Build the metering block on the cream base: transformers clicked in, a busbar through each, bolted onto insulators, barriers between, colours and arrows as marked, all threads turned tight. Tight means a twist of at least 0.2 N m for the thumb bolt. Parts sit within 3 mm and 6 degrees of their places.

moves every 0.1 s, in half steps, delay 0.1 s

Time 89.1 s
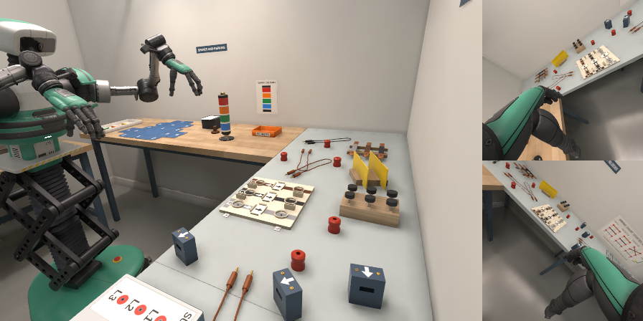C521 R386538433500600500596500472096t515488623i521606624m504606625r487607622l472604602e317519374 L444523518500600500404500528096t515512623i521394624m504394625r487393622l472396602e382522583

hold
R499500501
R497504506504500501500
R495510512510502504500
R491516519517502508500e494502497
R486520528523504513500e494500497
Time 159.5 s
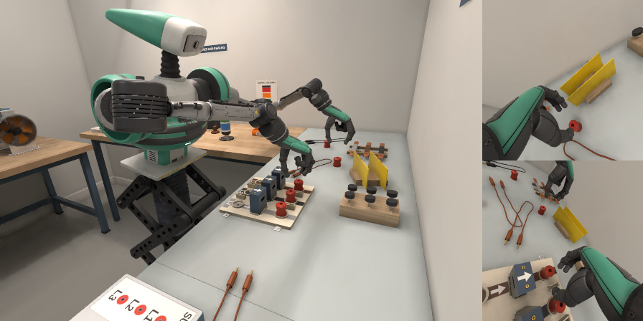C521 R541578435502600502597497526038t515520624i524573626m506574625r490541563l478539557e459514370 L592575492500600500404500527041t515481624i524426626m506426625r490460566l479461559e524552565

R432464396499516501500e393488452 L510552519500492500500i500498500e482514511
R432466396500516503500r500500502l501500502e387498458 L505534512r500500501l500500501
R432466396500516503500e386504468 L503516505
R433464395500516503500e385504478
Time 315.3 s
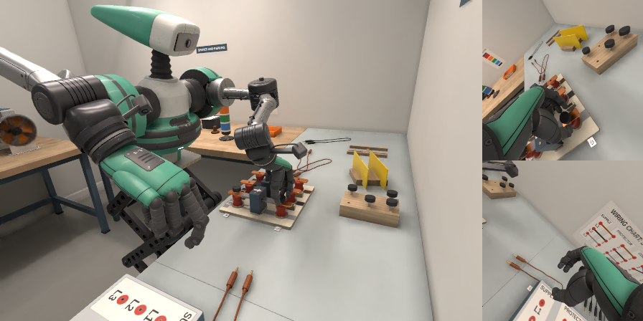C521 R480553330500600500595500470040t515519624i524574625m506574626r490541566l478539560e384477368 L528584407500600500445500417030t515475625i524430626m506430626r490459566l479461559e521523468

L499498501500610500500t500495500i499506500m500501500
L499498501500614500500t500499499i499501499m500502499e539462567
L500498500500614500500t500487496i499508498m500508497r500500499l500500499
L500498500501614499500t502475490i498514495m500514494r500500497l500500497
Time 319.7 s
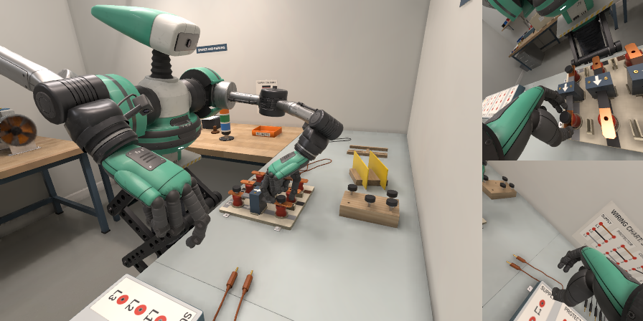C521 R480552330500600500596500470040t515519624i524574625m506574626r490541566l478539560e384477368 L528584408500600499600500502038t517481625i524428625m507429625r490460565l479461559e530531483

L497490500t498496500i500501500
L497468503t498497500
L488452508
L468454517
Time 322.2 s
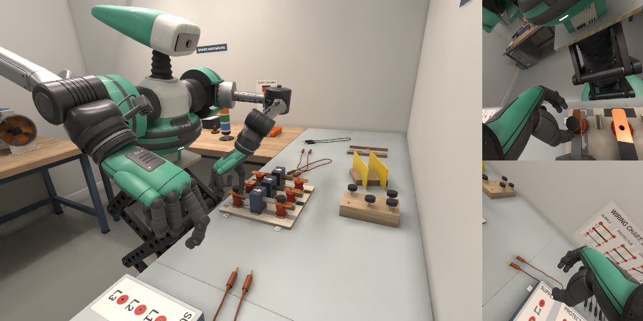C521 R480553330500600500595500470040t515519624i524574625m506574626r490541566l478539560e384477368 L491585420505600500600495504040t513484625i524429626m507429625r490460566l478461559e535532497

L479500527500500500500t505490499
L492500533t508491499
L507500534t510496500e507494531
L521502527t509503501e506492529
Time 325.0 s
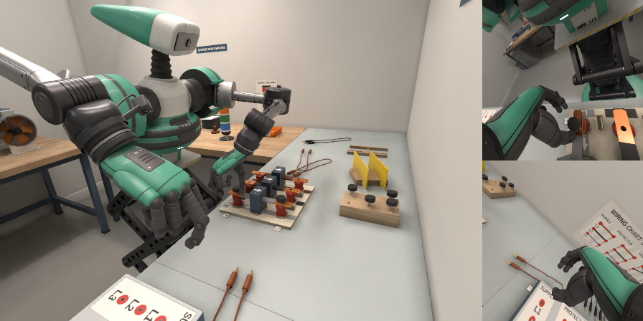C521 R480553330500600500595500470040t515519624i524574625m506574626r490541566l478539560e384477368 L491585420505600500600495504044t514487625i524429626m507429625r490460566l478461559e535532496

L482498526t502489499
L492498533t507488500
L507500534t511491500
L521502530t514497501
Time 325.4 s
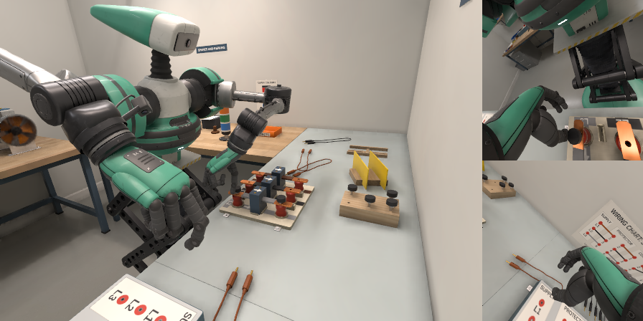C521 R480553329500600500595500470040t515519624i524574625m506574626r490541566l478539560e384477368 L487584423505600500600495504032t505476623i524429626m507429625r490460566l478461559e536532498

L532504518t512504501
L536504502t509509502
L532502486t504512502
L521502476t498513502
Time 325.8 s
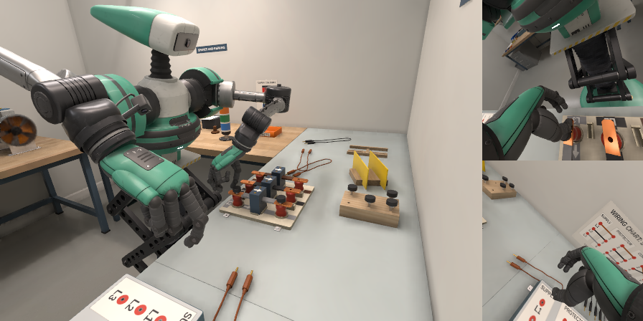C521 R480552330500600500595500470040t515519624i524574625m506574626r490541566l478539560e384477368 L491584427505600500600495504023t522467622i524429626m507429625r490460566l478461559e536532503

L508500470t494512502
L495500469t492509501
L482498476t491503501
L471498487t490497500e496494480
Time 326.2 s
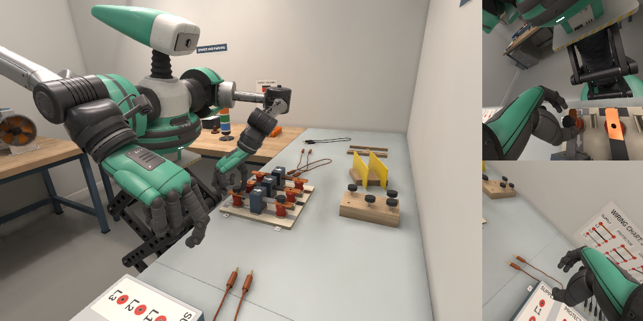C521 R480552330500600500595500470040t515519624i524574625m506574626r490541566l478539560e384477368 L493585422505600500600495505042t523485625i524429626m507429625r490460566l478461559e535532499

L469498502t492493499
L471500514t495489499
L482500526t500488499
L493500532t505489499
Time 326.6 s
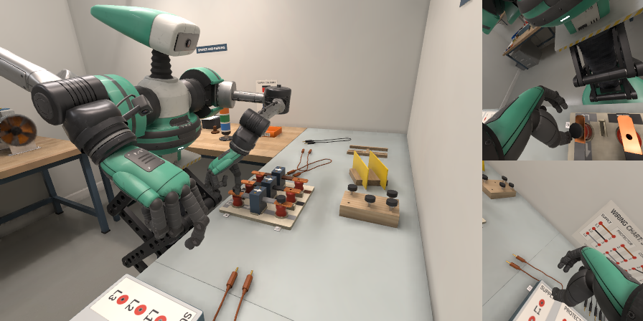C521 R480553330500600500595500470040t515519624i524574625m506574626r490541566l478539560e384477368 L488585420505600500600495504042t508486624i524429626m507429625r490460566l478461559e535532496

L507500534t510491500
L520502529t513497501
L531502517t513503502
L536502502t510509502
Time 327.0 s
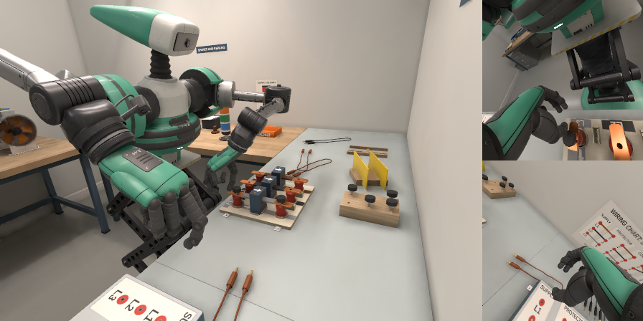C521 R480552330500600500595500470040t515519624i524574625m506574626r490541566l478539560e384477368 L488584426505600500600495504023t511466622i524429626m507429625r490460566l478461559e536532501

L533502487t505513503
L526502477t499515503
L511502470t494515502e496494475
L495500469t492511501
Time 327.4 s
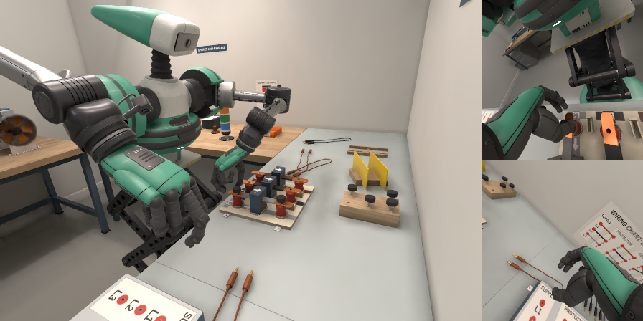C521 R480552330500600500595500470040t515519624i524574625m506574626r490541566l478539560e384477368 L493584425505600500600495504030t526474624i524429626m507429625r490460566l478461559e536532501

L480500474t490504500
L471500487t491498500
L470500503t494494499
L473498516t497492499
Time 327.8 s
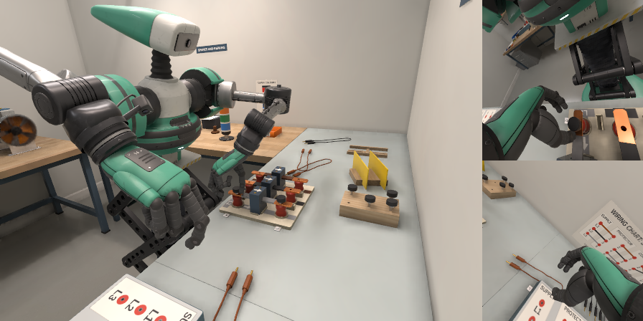C521 R480553330500600500595500470040t515519624i524574625m506574626r490541566l478539560e384477368 L491585420505600500600495504044t514488625i524429626m507429625r490460566l478461559e535532496

L483498525t501491499
L493498532t506490500
L507500534t510491500
L519500530t514496501
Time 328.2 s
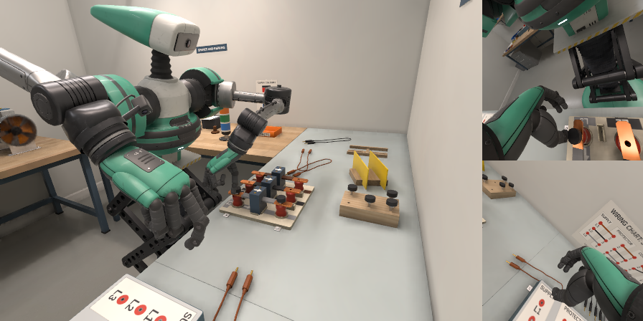C521 R480553330500600500595500470040t515519624i524574625m506574626r490541566l478539560e384477368 L487584423505600500600495504034t503478623i524429626m507429625r490460566l478461559e536532498

L531502520t514503502
L536502505t511508503e502494513
L536504490t505512503e500494500
L533502481t500514503
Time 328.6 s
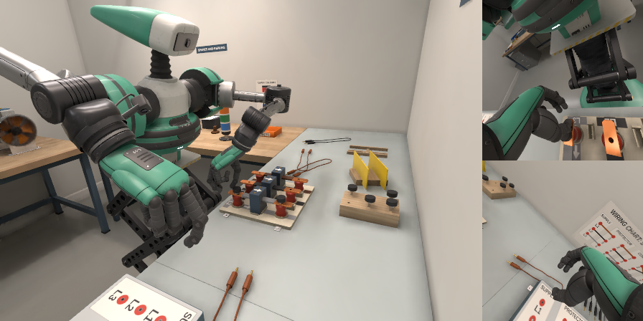C521 R480552330500600500595500470040t515519624i524574625m506574626r490541566l478539560e384477368 L491584427505600500600495504023t521467622i524429626m507429625r490460566l478461559e536532503

L529498483500500506500t495512501
L522494490499492510500t494507500
L513496498499452507500t494500499
L506498503499408501500t496497499e510490582
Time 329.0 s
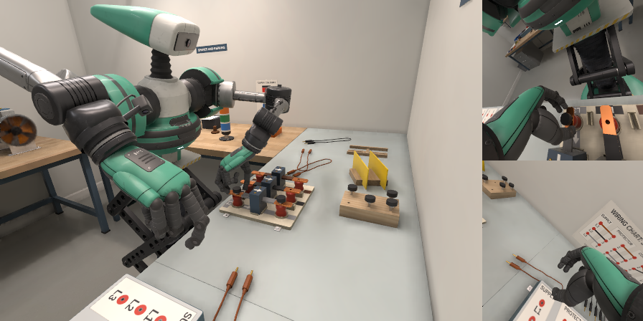C521 R480553330500600500595500470040t515519624i524574625m506574626r490541566l478539560e384477368 L496584423501600500600499506038t519482625i524429626m507429625r490460566l478461559e536532502

L502498504499388501500t497496500
L500498503499388501500e504466582
L497498500499394501500
L496498499497402500500t500499500e498474541
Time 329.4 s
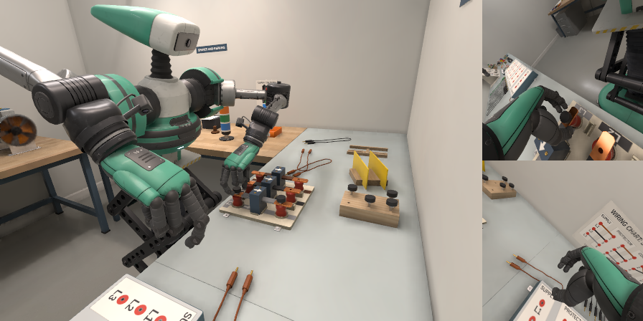C521 R480552330500600500595500470040t515519624i524574625m506574626r490541566l478539560e384477368 L497584424500600501573499569035t515479625i524429626m507429625r490460566l478461559e538529518

L496496499497414500500e496514529
L499496499497444500500
hold
L503500500500496500500
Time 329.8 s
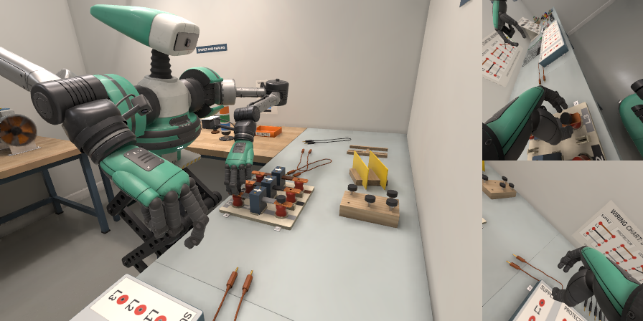C521 R480552330500600500595500470040t515519624i524574625m506574626r490541566l478539560e384477368 L496584424500600500524500597034t515478625i524429626m507429625r490460566l478461559e537529524

L500500500
L500500500500494500500e500512500
L499500501500460500500e498524496
L499500501501422501500
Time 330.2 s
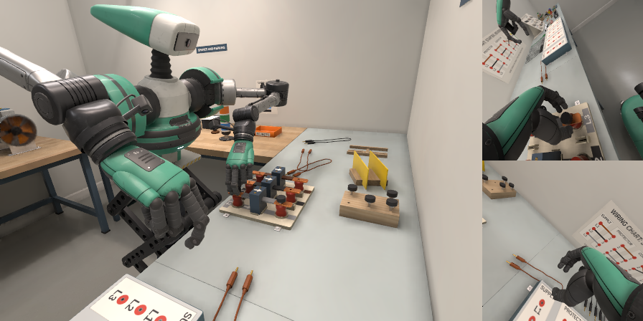C521 R480553330500600500595500470040t515519624i524574625m506574626r490541566l478539560e384477368 L497584423500600499520501598034t515478625i524429626m507429625r490460566l478461559e537530524

L497498500500396500500
L499498499500384500500
L499498499499378499500e491532387
L500498497500374500500e482528371
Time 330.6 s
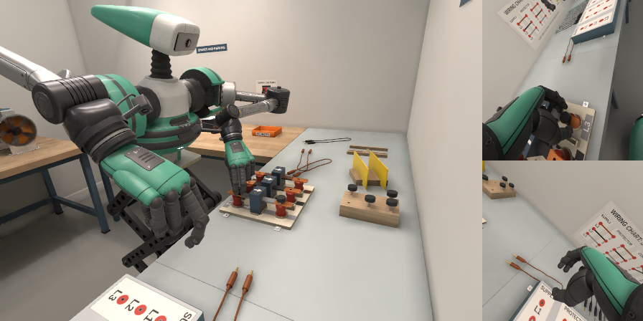C521 R480552330500600500595500470040t515519624i524574625m506574626r490541566l478539560e384477368 L497584424499600500457499590034t515478625i524429626m507429625r490460566l478461559e537536516

L499500499500374500500e476494363
L497500500503376500500e470450366
L500500500504376498500e466406379
L500498500504376498500e459398396
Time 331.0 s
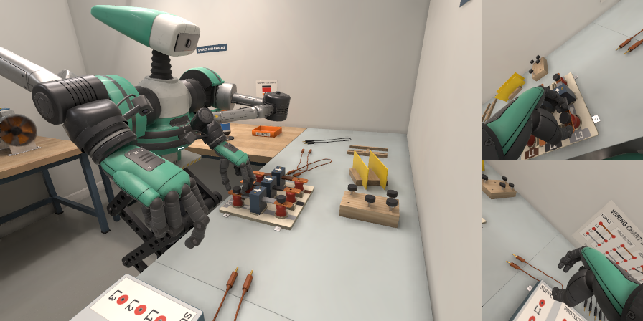C521 R480553330500600500595500470040t515519624i524574625m506574626r490541566l478539560e384477368 L496584424498600499403499525034t515478625i524429626m507429625r490460566l478461559e533535490

L501496501503406497500e465426431
L500498503501452499500
hold
L501500501501498501500
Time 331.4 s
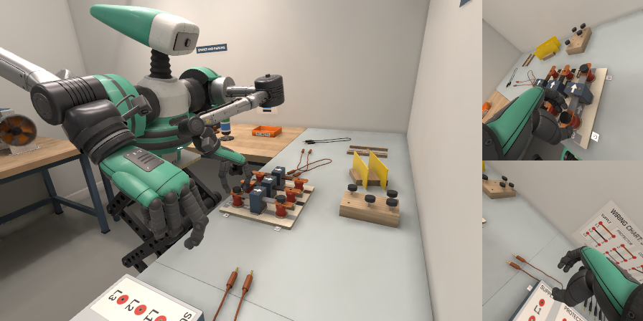C521 R480553330500600500595500470040t515519624i524574625m506574626r490541566l478539560e384477368 L496584423501600499407500462034t515478625i524429626m507429625r490460566l478461559e526521476

hold
Lt500499500i500502500
Lt500493500i500506500m500506500e500492500
L501504501t500489500m500511500e500484500
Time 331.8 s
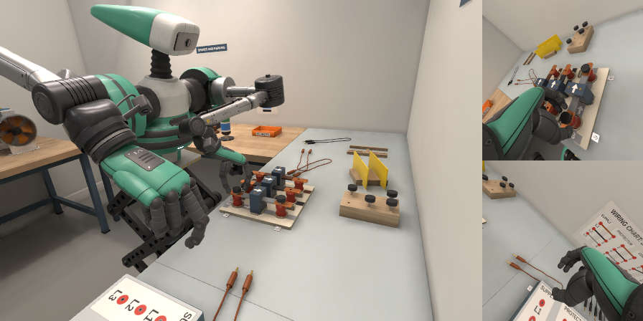C521 R480553330500600500595500470040t515519624i524574625m506574626r490541566l478539560e384477368 L497584424500600500408500462034t515478625i524429626m507429625r490460566l478461559e526521476

L501504501500530500500t500495500i500506500e505472510
L499502501500578500500t500498500i500506500m500505500
L499500501500612500500t500491497i499504498m500503498
L499498501500624500500t502478493i498509497m499508496r500500497l501499498e533452586
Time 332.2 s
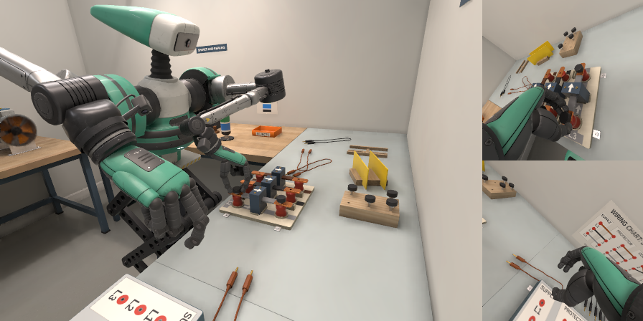C521 R480553330500600500595500470040t515519624i524574625m506574626r490541566l478539560e384477368 L497584424500600500401500484021t515472625i524436626m507436626r490460566l478461559e528516479

L500498500500626500500t503467486i498514494m499514493
L500498500501624499500t503466485i498516494m499515493r500500497l501499497e530464616
L501498501499624499500i498517494m499516493r500500497
L501498501500624500500l501500498e512476618
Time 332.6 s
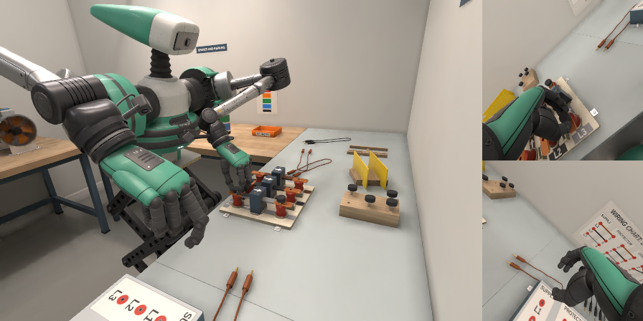C521 R480552330500600500595500470040t515519624i524574625m506574626r490541566l478539560e384477368 L496585424500600501425499566017t516469624i524438625m506437625r490460563l479460557e534508498

L503498500500612500500r500500497l500500498
L501498499500592500500r500500497l500500498
L500500500499576501500
L501500501500570503500r500499497l500499498
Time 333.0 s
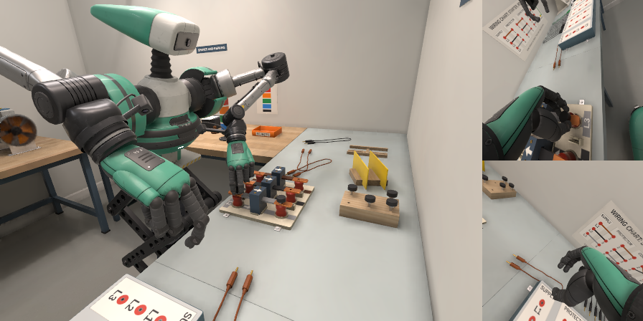C521 R480552330500600500595500470040t515519624i524574625m506574626r490541566l478539560e384477368 L497584424501600501493499600016t516468624i525438625m504437625r490460560l479460554e535504515

L503498500501566501500t500476491i497513496m501512495l500499498
L503498497500562500500i497512496m502512495r500499498l500499498e507524501
L501498496499560499500t499474490i496514495m502513494r500499498l500499498e521576513
L500498497499558501500t499470487i496515494m501514493e522598512
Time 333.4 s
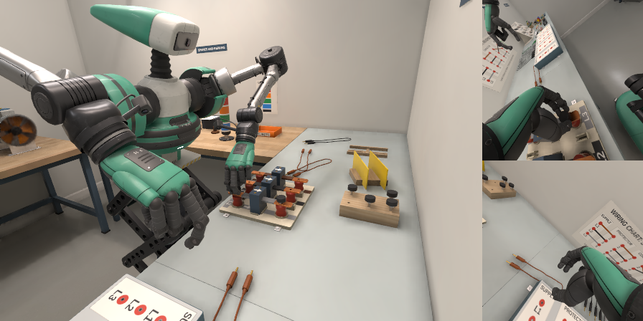C521 R480552330500600500595500470040t515519624i524574625m506574626r490541566l478539560e384477368 L497584424500600501539499592016t518469624i525438625m505438625r490459557l478459552e535501516

L500498500499540501500m500513494r500499499
Lt497474489i497513495m500511495r500498499
Lt498470487i497516494m500513494
Lt498468486i497517494m500514493
